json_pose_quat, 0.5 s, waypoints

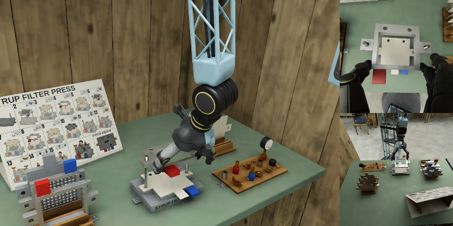R 507 371 1002, 41 15 -90, 39 -92 2, 120, tips 0 -73 176, 30 95 176, 0 70 179, -30 95 176. Base. Camera -208 553 1481, 90 -18 -40, -17 -98 6
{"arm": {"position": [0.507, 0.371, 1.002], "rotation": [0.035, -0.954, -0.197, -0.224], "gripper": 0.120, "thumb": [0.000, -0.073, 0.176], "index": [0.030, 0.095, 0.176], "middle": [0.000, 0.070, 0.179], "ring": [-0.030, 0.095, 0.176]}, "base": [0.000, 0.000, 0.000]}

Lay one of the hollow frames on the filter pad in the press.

{"arm": {"position": [0.507, 0.371, 0.937], "rotation": [0.036, -0.954, -0.197, -0.222], "gripper": 0.105, "thumb": [0.000, -0.042, 0.177], "middle": [0.000, 0.022, 0.175]}}
